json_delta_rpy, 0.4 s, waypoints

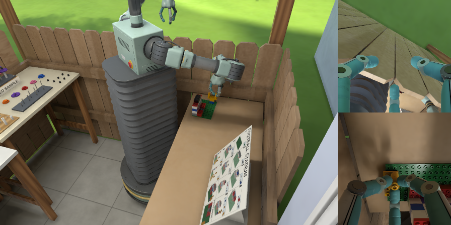R 452 -193 92, 0 0 -100, -99 -13 0, 12, tips 0 -13 146, 11 7 147, -14 8 146. L 381 270 477, -1 0 -100, 99 17 -1, 60, tips 0 38 146, 33 -19 147, -33 -19 147. Base. Camera -464 -1149 1014, 38 67 -64, 85 -52 -5

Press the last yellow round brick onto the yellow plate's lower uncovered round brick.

{"right": {"position": {"x": 0.2, "y": -0.1, "z": -2.8}, "grip": 0.24, "thumb": {"thumb_x": 0.0, "thumb_y": -14.0, "thumb_z": -0.2}, "index": {"index_x": 13.2, "index_y": 7.6, "index_z": -0.1}, "middle": {"middle_x": -12.4, "middle_y": 6.8, "middle_z": 0.0}}, "left": {"position": {"x": 0.2, "y": -0.1, "z": 0.1}, "rotation": {"roll": 0.1, "pitch": -0.1, "yaw": 0.0}, "thumb": {"thumb_x": 0.0, "thumb_y": -0.6, "thumb_z": 0.1}, "index": {"index_x": -0.3, "index_y": 0.0, "index_z": -0.7}, "middle": {"middle_x": 0.0, "middle_y": -0.1, "middle_z": -0.1}}}
